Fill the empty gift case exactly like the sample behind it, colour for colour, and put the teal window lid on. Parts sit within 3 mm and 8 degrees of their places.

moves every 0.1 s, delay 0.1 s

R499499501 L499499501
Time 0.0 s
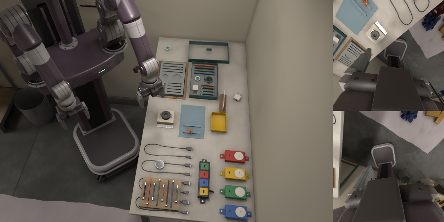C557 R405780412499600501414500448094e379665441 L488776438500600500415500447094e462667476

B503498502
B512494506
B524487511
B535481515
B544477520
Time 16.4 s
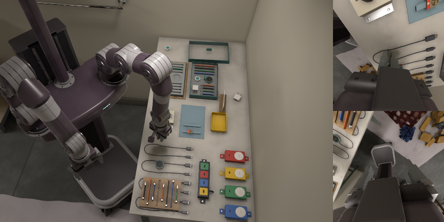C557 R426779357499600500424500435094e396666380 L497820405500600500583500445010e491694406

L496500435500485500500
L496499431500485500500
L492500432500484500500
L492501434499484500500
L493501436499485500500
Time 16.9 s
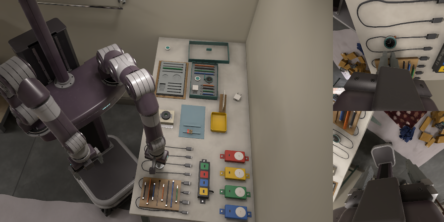C557 R426779357499600500424500435094e396666380 L493819372501600501596500471010e478701393

L494501445499487501500
L495501457499489501500
L497502472499493500500
L499502485499496500500
L500506494
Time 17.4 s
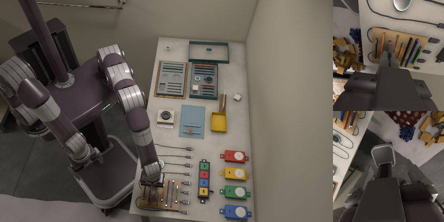C557 R426779357499600500424500435094e396666380 L490819350500600501599500490010e473709388

L500509497
L500511498
L500510498
hold
hold
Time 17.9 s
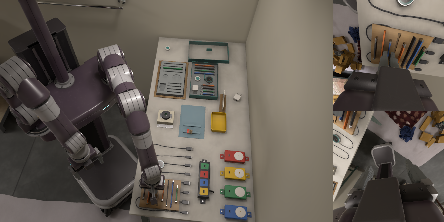C557 R426779357499600501424500435094e396666380 L490823349500600500600500491010e474712387

hold
hold
L500502498
L501503498
hold
hold
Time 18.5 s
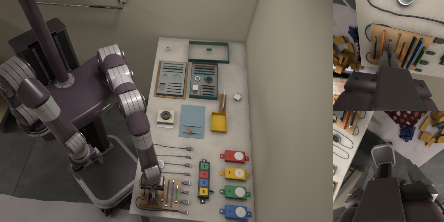C557 R426779357499600501424500435094e396666380 L490824349500600500600500491010e474713387

hold
L499503498
L499505498
L500509499
L500511499500501500500
L500509498
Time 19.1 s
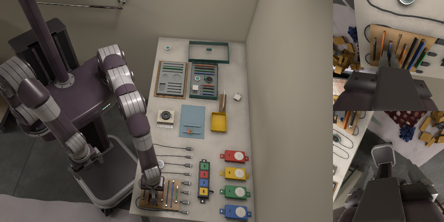C557 R426779357499600501424500435094e396666380 L490827349500600500600500490010e474715386

L500506498
hold
L500502498500500500490
L500501498
hold
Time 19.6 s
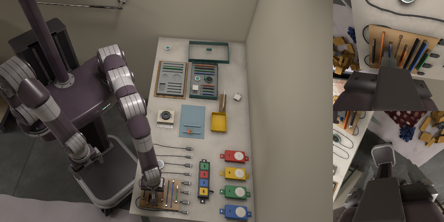C557 R426779357499600501424500435094e396666380 L490828349500600500599500490003e474716386

hold
L500500498
L500496498
L500491499
L500481499
L500474498
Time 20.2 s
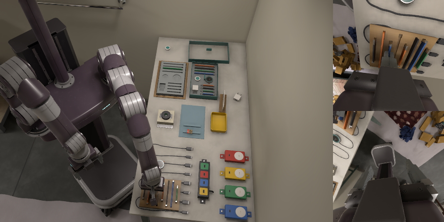C557 R426779357499600501424500435094e396666380 L490825349500600500599500490003e474712387

L500478498
L500486499
L501494501501501500500
L501499505501503500500
L503501517500507500500
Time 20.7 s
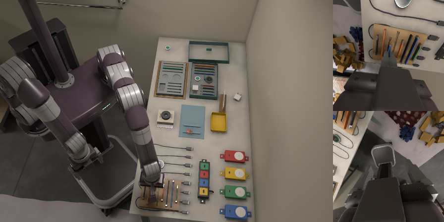C557 R426779357499600501424500435094e396666380 L490816350500600500599500489003e473706389

L505501530500511500500
L507501543500514500500
L509501552501517500500
L510501557501518500500
L510501558501519500500
